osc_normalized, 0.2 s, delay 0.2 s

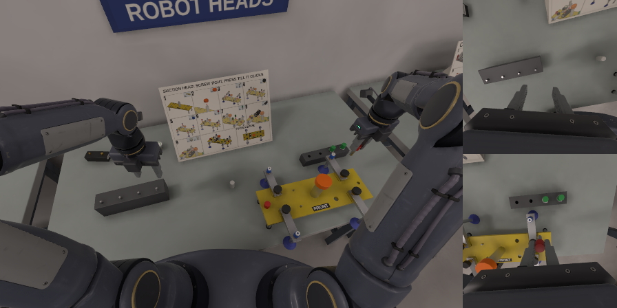R 483 -398 1056, 1 0 -100, 30 -95 0, 18. L 358 251 1066, 0 0 -100, 0 -100 0, 51. Base. Head 1 54. Camera 46 2 1596, 59 2 -81, 3 -100 0

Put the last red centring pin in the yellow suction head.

[-0.113, -0.070, -0.177, 0.000, 0.000, 0.000, 0.99, -0.001, -0.002, 0.001, 0.000, 0.000, 0.000, 0.07, 0.000, 0.000, 0.000, 0.000, 0.000]
